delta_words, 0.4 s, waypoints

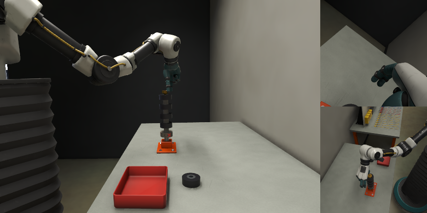R 40 65 1010, 0 100 0, 9 0 100, 86, tips 14 -7 123, 23 94 125, 6 94 125, -10 40 66, -22 39 59. Base. Camera 344, 0 14 99, 100 3 0

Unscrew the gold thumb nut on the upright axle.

R left 13 up 1 away 24 tipaway 0 close 10t502510501i500500500m500500500r500500499l500500500 B500500500
